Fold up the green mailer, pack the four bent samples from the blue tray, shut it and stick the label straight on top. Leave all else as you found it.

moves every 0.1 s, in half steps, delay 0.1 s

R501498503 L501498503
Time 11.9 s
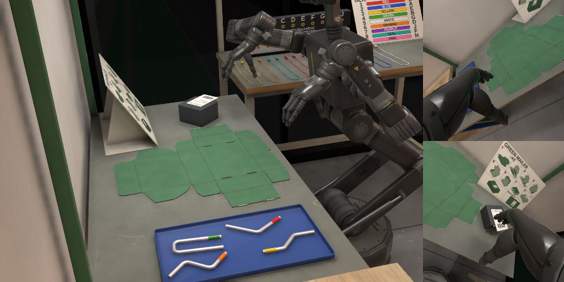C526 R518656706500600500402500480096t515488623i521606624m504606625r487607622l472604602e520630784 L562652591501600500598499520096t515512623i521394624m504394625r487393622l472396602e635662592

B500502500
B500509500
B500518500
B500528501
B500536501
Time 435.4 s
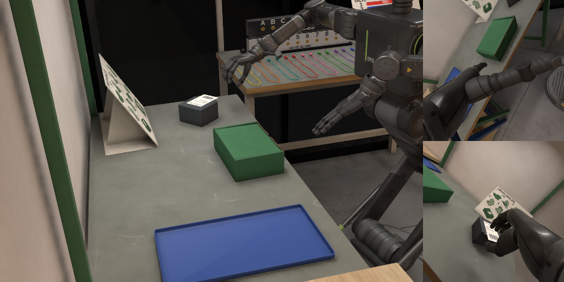C526 R511666723454583469431445453036t515522625i521572625m504572625r488573622l472575609e608617794 L593656568514599496594486471096t623496534i526359600m505348603r483358601l463378587e680605531

R468508545482492520500
R485514533481482522500
R495514526482478520500e489514495
R496512523484478517500e460468495
R493512525483478518500e432438489
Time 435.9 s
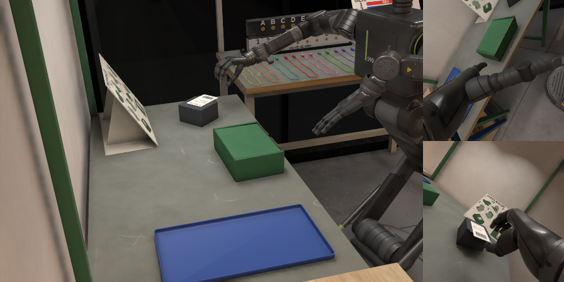C526 R503668733445569454445428458036t515522625i521572625m504572625r488573622l472575609e609628793 L593656568514599496595486471096t623496534i526359600m505348603r483358601l463379588e680605531

R488514527481478522500
R485516528478478525500
R484522521478478525500
R481538502476484524500
R478558481471490524500
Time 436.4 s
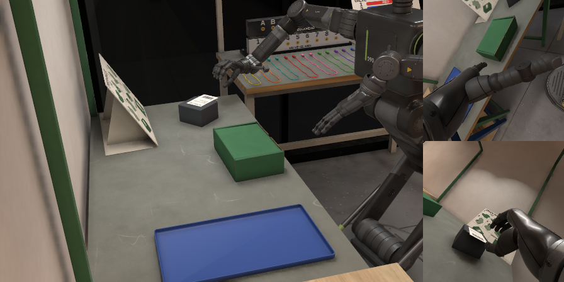C526 R501671740444549434468413463036t515522625i521572625m504572625r488573622l472575609e587616786 L593656568514599496595486471096t623496533i526359600m505348603r483358601l463379588e680605531

R482562472474496519500
R492542479484500510500
hold
R503498497
hold
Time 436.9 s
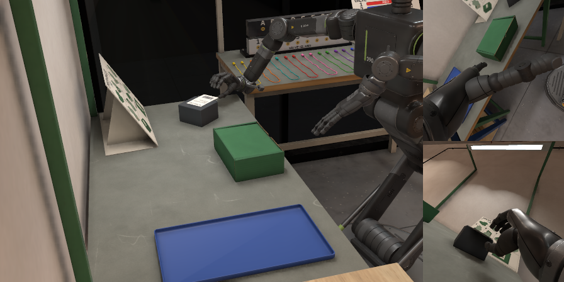C526 R497681736441530425481405476036t515522625i521572625m504572625r488573622l472575609e569628770 L592656568514599496594486471096t623496533i526359600m505348603r483358601l463379588e680605531

R500498496
R490504482
R480508467e492512488
R474508460503498499500e492516488
R475502462e497514492
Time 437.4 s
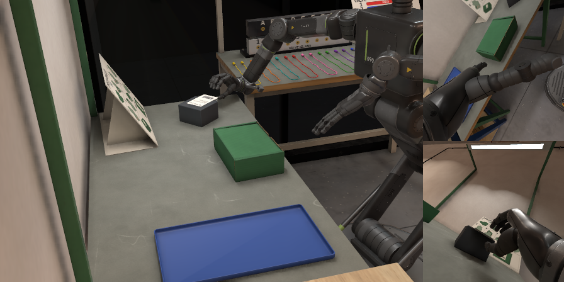C526 R495681733441530425481405476036t515522625i521572625m504572625r488573622l472575609e568629769 L593656568514599496594486471096t623496533i526359600m505348603r483358601l463379588e680605531

R477496468502500501500e498510495
R478494470e498510495
R479494473e500510496
R481492474e500508496
R489496482e499506497
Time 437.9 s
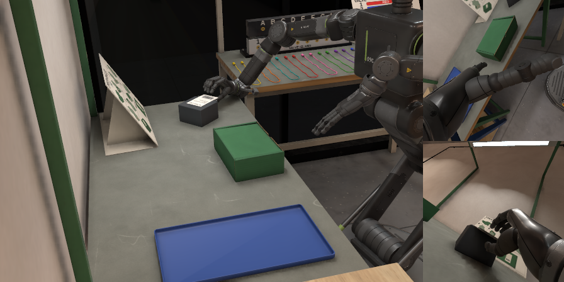C526 R489681725442531425481405475036t515522625i521572625m504572625r488573622l472575609e568632767 L593656568514599496594486471096t623496533i526359600m505348603r483358601l463379588e680605531

hold
hold
hold
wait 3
R501498498
R502498496
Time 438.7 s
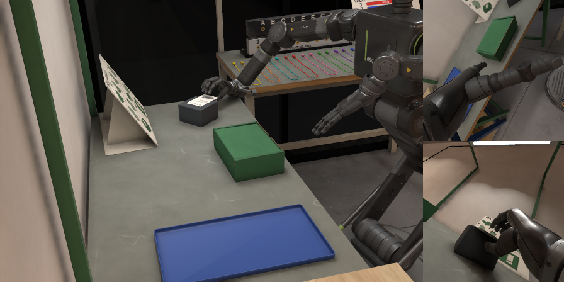C526 R488681723441531425481405475036t515522625i521572625m504572625r488573622l472575609e567633767 L593656568514599496594486471096t623496533i526359600m505348603r483358601l463379588e680605531

hold
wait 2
Rt500506500i500495500m500495500r500495500l500495500
hold
Rt500506500i500495500m500495500r500495500l500495500
Rt500505500i500495500m500495500r500495500l500495500
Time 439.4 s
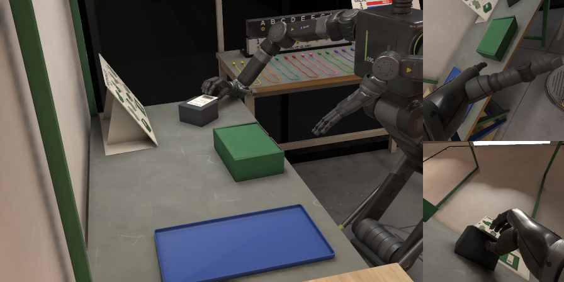C526 R488681723441531425481405475028t515526625i521568625m504569625r488569622l472571609e567633767 L593656568514599496594486471096t623497533i526359600m505348603r483358601l463379588e680605531

Rt500505500i500495500m500495500r500495500l500495500
Rt500505500i500495500m500495500r500495500l500495500
Rt500505500i500495500m500495500r500495500l500495500
Rt500505500i500495500m500495500r500495500l500495500
Rt500505500i500495500m500495500r500494500l500495500
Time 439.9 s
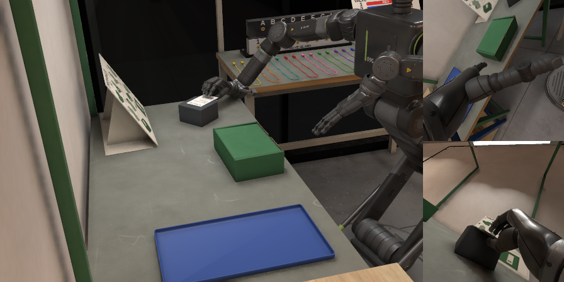C526 R488681723441531425481405475013t515533625i521561625m504561625r488562622l472563609e567633767 L593656568514599496594486471096t623497533i526359600m505348603r483358601l463379588e680605531

Rt500505500i500495500m500495500r500494500l500495500
Rt500505500i500495500m500495500r500494500l500495500
Rt500506500i500494500m500495500r500495500l500495500
Rt500503499i500499499m500500499r500495500l501495500
Rt500508497i499496498m500499499
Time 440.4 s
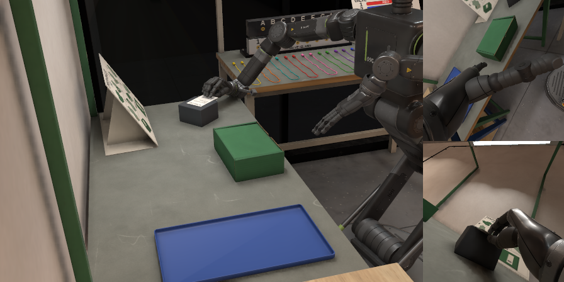C526 R488681723441531425481405475000t515540625i521554626m504554626r488553622l472555609e567632767 L593656568514599496594486471096t623497533i526359600m505348603r483358601l463379588e680605531

Rt501515494i499494497m500497498r500497498
Rt502518493i499492497m500496498r501495498l500499500
Rt502516493
Rt502516493i499491496m500495498r501496498l500499500
R502496505r501495498
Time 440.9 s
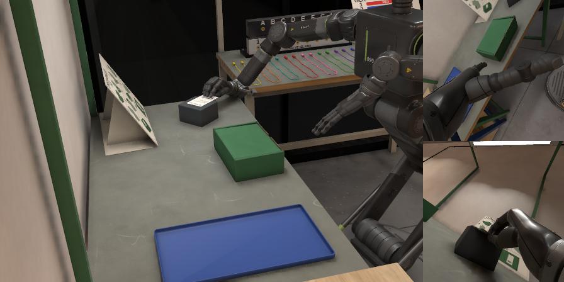C526 R488681723441531425481405475000t515542624i521553625m504554625r487552623l473552609e567633767 L593656568514599496594486471096t623497533i526359600m505348603r483358601l463379588e680605531

R502490510498500499500i500492497m500496499
R506480516r500496498e517492521
R511472520
R515464520
R514454517t501515495i499490496m501496498
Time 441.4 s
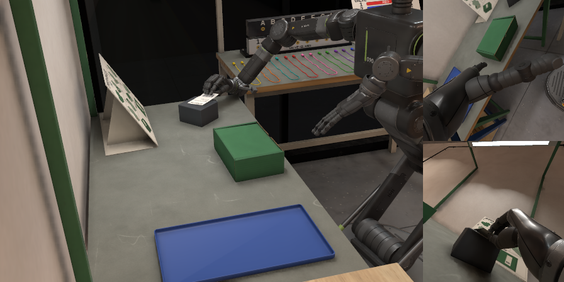C526 R489678725441531425481405476000t516543623i521554625m503553625r487550621l473551609e570631770 L593656568514599496594486471096t623497533i526359600m505348603r483358601l463379588e680605531

R514438517
R513426515
R514418508
R516418499500502500500
R523444460500508500500
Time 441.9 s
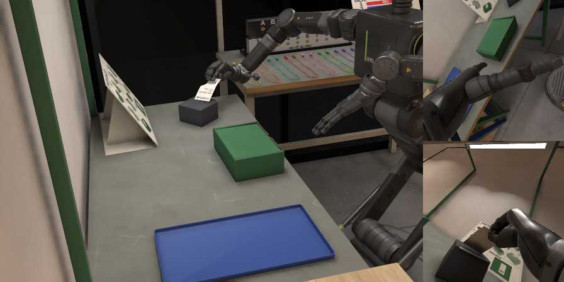C526 R492663729441531425481405476000t516544624i521554625m504554625r488548620l473551609e578622780 L593656568514599496594486471096t623497533i526359600m505348603r483358601l463379588e680605531

R531474417500514500500
R536496387500516500500
R538500383500518500500
R538502383500518500500e478504486
R537502385500518500500t500513494m500495497e465508475
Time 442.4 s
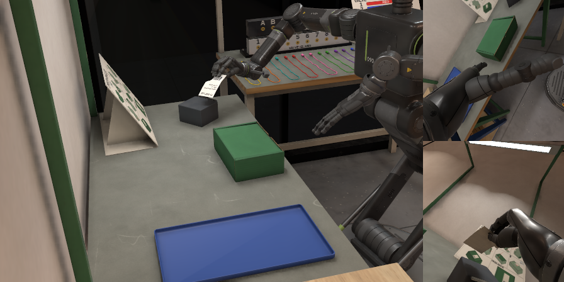C526 R499656711433531432478405478000t516544624i521554625m504554625r488548620l473551609e584619784 L593656568514599496594486471096t623497533i526359600m505348603r483358601l463379588e680605531

R535500386500518500500e456514467
R536502387500518500500e450522460
R537502385500518500500e441528447
R536502382502518501500e432532432 L496500498
R535500384502518501500e432538418 L476502495501510503500
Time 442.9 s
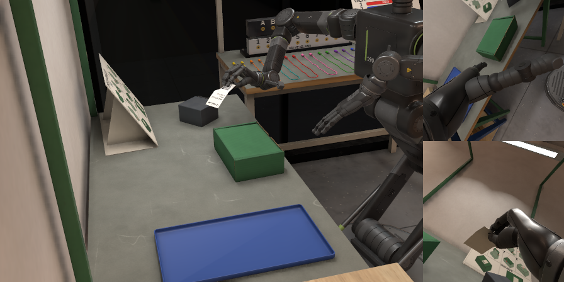C526 R507657683424531443475405482000t515543624i521554625m504553625r488548620l473551609e573623775 L593656568514599496594486471096t623497533i526359600m505348603r483358601l463379588e680605531

R535500384502520501500e431542405 L447506491503522503500
R536502387500520500500e436548394 L423510487503532503500
R535502386500518500500e443550384 L406512484503536503500
R535502386500518500500e453552373 L400512483504540506500
R535500386500518500500e463550364 L397512484503540508500
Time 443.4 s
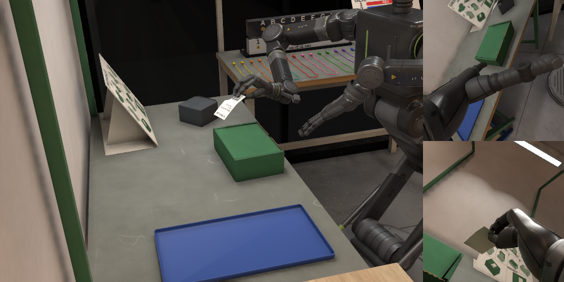C526 R516658655416531456472405486000t515543624i521554625m504553625r488548620l473551609e557634752 L579658565511599495588488453096t623497533i526359600m505348603r483358601l463379588e667602530

R539500386500520500500e476552359 L399512485503540508500
R538498388500520500500e491548357 L402512484503540508500
R539498386500518500500e507554360 L402512484503540508500
R537498391500516500500e527566374 L404512485503538508500
R527500427500512500500e529556417 L433506492502526505500
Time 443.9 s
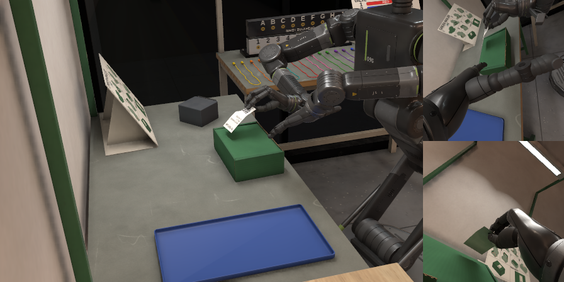C526 R524658627410531470470405490000t515543624i521554625m504553625r488548620l473551609e553646718 L554662561505600497567494426096t623497533i526359600m505348603r483358601l463379588e642605535

R512498473 L472500498501512503500
L499496502
hold
hold
hold
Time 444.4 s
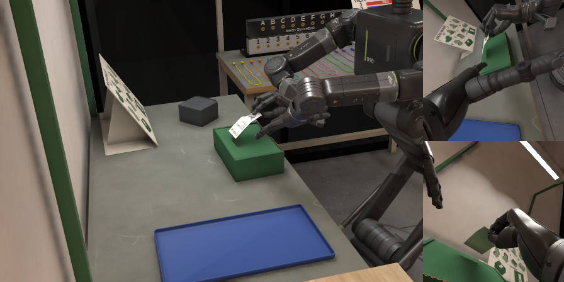C526 R527658618408532475469405492000t515543624i521554625m504554625r488548620l473551609e556653707 L546663560502600498558497418096t623497533i526359600m505348603r483358601l463379588e632608539

hold
R498498504 L500498500
R498498504 L502498501
hold
hold
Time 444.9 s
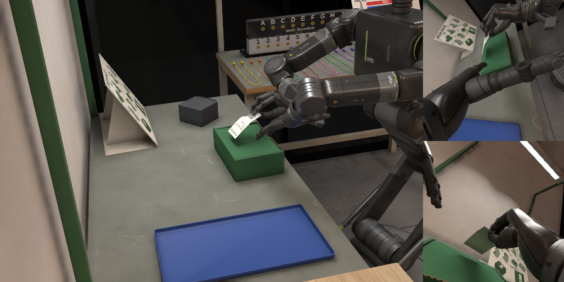C526 R527658618409532475470405492000t515543624i521554625m504554625r488548620l473551609e556653707 L546663559502600498558497419096t623497533i526359600m505348603r483358601l463379588e632608539

hold
R503518503499500502500 L492500518
R505536504t499513495 L482502534
R506544505 L475504546
R505534504 L475504546
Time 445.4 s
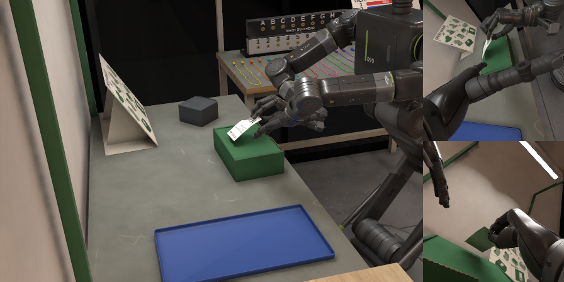C526 R527663618408531475470405492000t515543624i521554625m504554625r488548620l473551609e557655707 L543664563502600498558497419096t623497533i526359600m505348603r483358601l463379588e631608540

R506526505 L477506546
R507522503 L477506545
R509522504e503506497 L477506545
R509522504 L476506544497500501500e473494521
R508520506502500501500 L476510548
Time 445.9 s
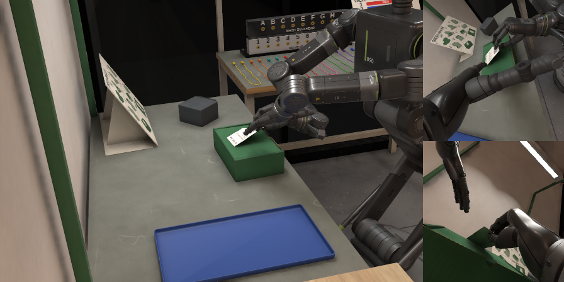C526 R529670619408531475470405492000t515543624i521554625m504554625r488548620l473551609e560658707 L537666573502600498558497419096t623497533i526359600m505348603r483358601l463379588e624609544

R508520506 L474512556
R506522505 L475522563
R505518502 L473524569
R504510502 L472526571e460510534
L474524567e462508535
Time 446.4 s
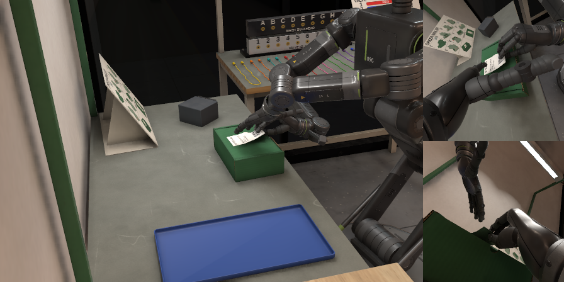C526 R530675619408531475471405491000t515543624i521554625m504554625r487549621l473551609e561660707 L530671588502600496558496419096t623497533i526359600m505348603r483358601l463379588e616610550

L484514545e476504524
hold
L501498503
hold
hold
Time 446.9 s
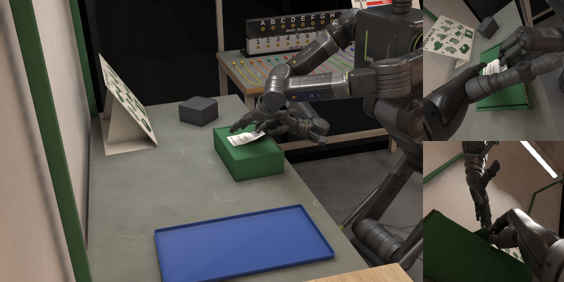C526 R530675619408531475471405491000t515543624i521554625m504553625r487549621l473551609e561661707 L527673595502600496558496419096t623497533i526359600m505348603r483358601l463379588e611611555

hold
hold
R504496502
L504496502
R504498502t500512496r501498499
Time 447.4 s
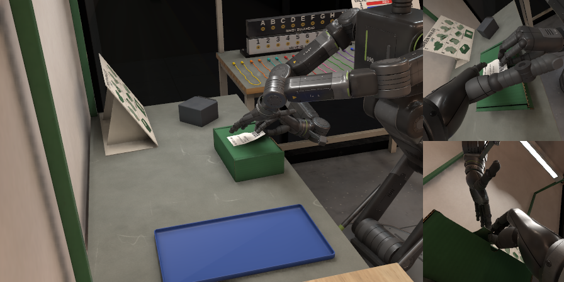C526 R530675619408531475471405491000t515543624i521554625m504553625r487549621l473551609e561661707 L527673595502600496558496419096t623497533i526359600m505348603r483358601l463379588e611611555

hold
L501498503
hold
L501510503
L502528501502500501500
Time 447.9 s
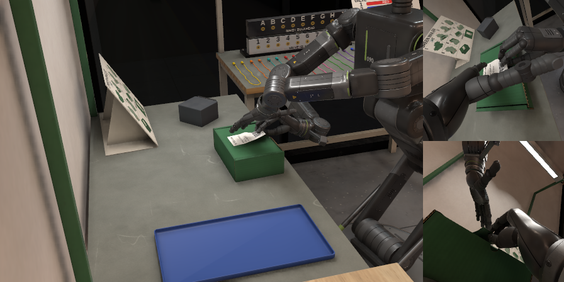C526 R530675619408531475471405491000t515543624i521554625m504553625r488548620l473551609e561661707 L527673595502600496558496419096t622497533i526359600m505348603r483358601l463379588e611611555

L502540501
L500538500
L501530503500498500500
L501524503
L503518503
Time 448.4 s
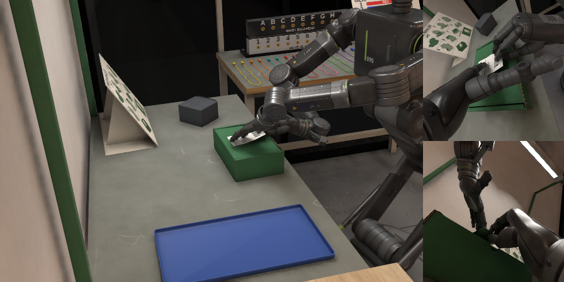C526 R530675619408531475471405491000t515543624i521554625m504553625r488548620l473551609e561661707 L527682595502600497559497419096t622497533i526359600m505348603r483358601l463379588e611616555

hold
Li500501501m499502503
Li500502502m499504504
Li500503503m498504504r500501501
Rt500510496i499493497m500497498r500499499 Li500503503m498502501r500500501
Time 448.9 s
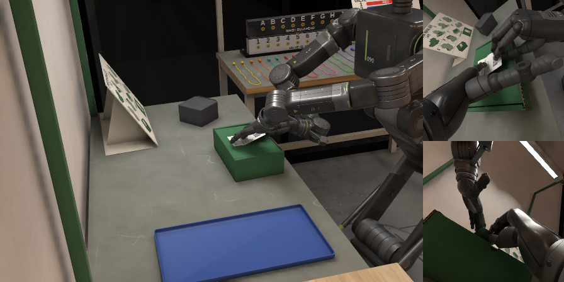C526 R530675619408531475471405491000t515543624i521553625m504554625r488548620l473551609e561661707 L527683595501600499559499419096t622497533i526359600m505347602r483358601l463379588e611618555

R501496503t500503499i500498499m500499499r500499500 Li500503503m498504503
R501494503t500499500i500501500m500501500r500501500 Lm498504504
R501494503498500499500t500499500i500501500m500501500l500502500 Lm498504505r500499499
R501494503t500498500i500502500m500502500r500502500l500503500 Lm499504505r499496495
Rt500498500i500503500m500503500r500503500l500504500 L503504499i500502502m499504505
